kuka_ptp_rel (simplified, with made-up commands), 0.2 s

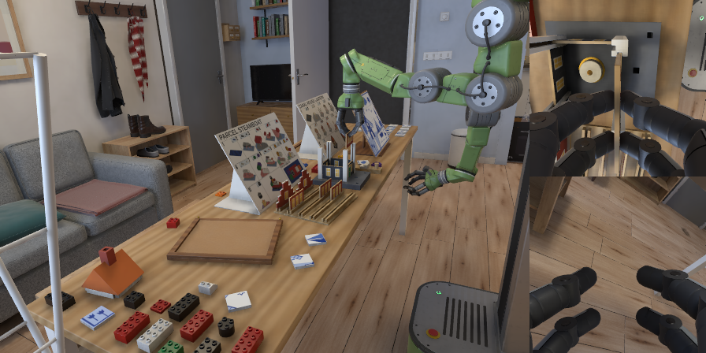R joints 80 -38 51 21 113 -66 -71, 322 -364 636, 88 -22 -42, 5 -84 55, 29, tips 18 -23 147, 18 22 147, -18 22 147, -18 -22 147. L joints -26 -4 86 28 52 -138 77, 503 -2 961, 2 0 -100, -100 2 -2, 0, tips 19 6 146, 18 -8 146, -18 -7 147, -18 7 146. Torso joints 717. Base. Camera 130 1302 1278, 47 -81 -34, -87 -48 -7

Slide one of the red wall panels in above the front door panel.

R: PTP_REL {A1 0.01, A2 -0.05, A3 0.03, A4 0.02, A5 0.00, A6 -0.01, A7 0.00}
R: GRIP(29.9)
L: PTP_REL {A1 0.06, A2 -0.36, A3 -0.60, A4 0.57, A5 -0.53, A6 0.76, A7 -0.60}
